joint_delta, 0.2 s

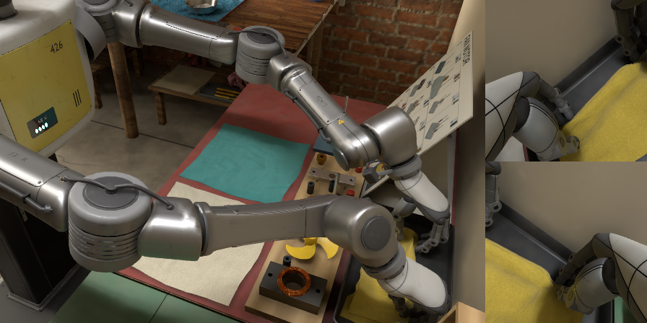R joints 81 25 -82 52 63 -49 55, 891 -76 20, 2 6 -100, 100 5 2, 0, tips 18 46 132, 25 61 135, 6 61 135, -11 56 131. L joints 80 26 -76 53 68 -52 42, 877 91 21, -5 -5 -100, -99 15 5, 25, tips 15 -30 134, 25 -71 136, 6 -72 135, -11 -72 132. Torso joints 563. Base. Camera 786 -561 677, -30 72 -63, 92 39 1

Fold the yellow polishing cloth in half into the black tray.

R500499500497501501498500t501514494i498488495m500493497r500500500 L484520494547447524550501t500500500i500500500m500500500r500500500
